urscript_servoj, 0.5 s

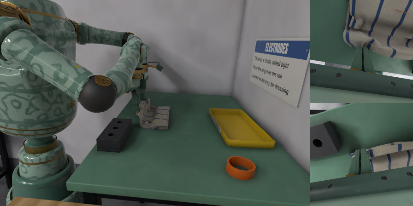R joints 65 16 -68 109 113 -139 -38, 408 -34 926, 5 0 -100, 14 99 1, 2. L joints 91 35 -97 114 107 -98 -77, 429 120 926, 7 -1 -100, -14 -99 0, 2. Torso joints 328. Base. Camera 457 -791 1184, 3 95 -30, 100 -2 3
servoj([1.1324, 0.2859, -1.1911, 1.8978, 1.9724, -2.4319, -0.6638]) # right
rq_move(251) # right
servoj([1.5869, 0.6119, -1.6859, 1.9912, 1.8700, -1.7153, -1.3510]) # left
rq_move(251) # left
set_torso([0.328])
set_base([0.000, 0.000, 0.0000])

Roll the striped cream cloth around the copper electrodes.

servoj([1.1015, 0.2355, -1.0726, 1.6899, 1.6189, -2.3432, -1.0092]) # right
rq_move(252) # right
servoj([1.5388, 0.5307, -1.6152, 1.7494, 1.6589, -1.6273, -1.5264]) # left
rq_move(254) # left
